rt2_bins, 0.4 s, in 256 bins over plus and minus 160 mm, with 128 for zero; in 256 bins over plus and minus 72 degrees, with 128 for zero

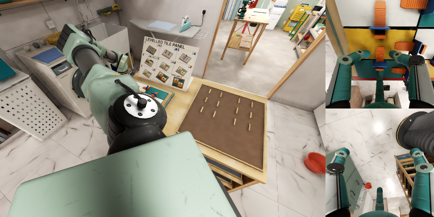R 345 -476 268, 0 0 -100, 0 100 0, 142, tips 0 -82 147, 71 41 147, -71 41 147. L 38 750 51, 0 0 -100, 96 -29 0, 51, tips 0 33 146, 29 -17 147, -29 -17 147. Base. Head 71 50. Camera 48 74 644, 21 61 -77, 95 -33 0

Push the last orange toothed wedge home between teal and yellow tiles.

0 128 128 128 128 128 128 0 128 128 128 128 128 128 128 128 128 129 129 128 128 128 128 164 128 128 128 128 128 128 128 128 128 128 128 128 128 128
